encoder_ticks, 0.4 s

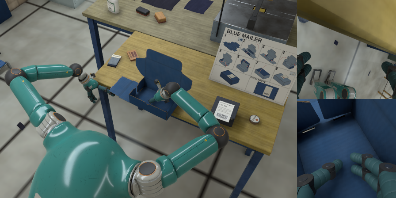R joints 111 56 -69 102 87 -58 95, 571 16 825, 23 52 -82, 92 -40 1, 12, tips 0 -15 146, 12 14 146, -12 15 146. L joints 68 102 -53 110 -61 46 -52, 490 318 738, 20 -47 -86, 32 -80 51, 121, tips 0 70 146, 12 -68 147, -12 -69 147. Torso joints 309. Base. Camera -269 -467 1976, 55 34 -77, 52 -86 -1
3307,2686,1268,3210,3034,1390,3127,12,0,-15,146,12,14,146,-12,15,146,2825,3207,1445,3302,1352,2577,1458,121,0,70,146,12,-68,147,-12,-69,147,309,0,0,2048

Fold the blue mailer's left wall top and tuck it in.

3295,2679,1261,3198,3038,1394,3118,21,0,-15,146,12,14,146,-12,30,152,2839,3221,1495,3294,1477,2599,1380,94,0,56,146,12,-53,146,-12,-53,146,309,0,0,2048
